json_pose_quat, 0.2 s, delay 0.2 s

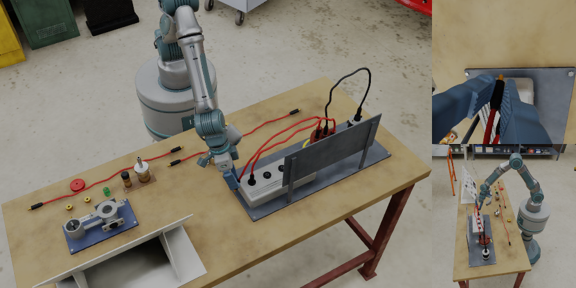R 595 -119 90, 28 12 -95, -84 51 -18, 13. Base. Camera 1316 -594 1212, -59 34 -73, 55 83 -6
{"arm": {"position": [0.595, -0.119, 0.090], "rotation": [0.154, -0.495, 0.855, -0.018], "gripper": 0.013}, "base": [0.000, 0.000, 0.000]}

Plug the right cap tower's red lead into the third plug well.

{"arm": {"position": [0.532, -0.065, 0.120], "rotation": [0.169, -0.496, 0.851, 0.012], "gripper": 0.000}}
